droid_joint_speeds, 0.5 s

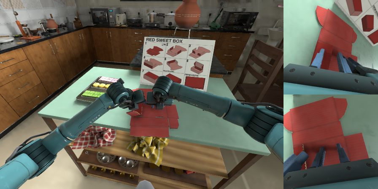R joints 71 21 -78 87 -133 82 66, 581 -67 18, 47 -1 -88, -3 -100 0, 36. L joints 48 18 -49 95 -147 72 61, 580 21 36, 59 -35 -73, -1 -90 43, 40. Torso joints 302. Base. Camera 114 2 444, 80 2 -60, 2 -100 0

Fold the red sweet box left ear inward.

[0.00, 0.00, 0.00, 0.00, 0.00, 0.00, 0.00, 0.67, 0.15, 0.10, 0.01, 0.10, 0.07, 0.27, -0.07, 0.64, 0.001, 0.000, 0.000, 0.000]
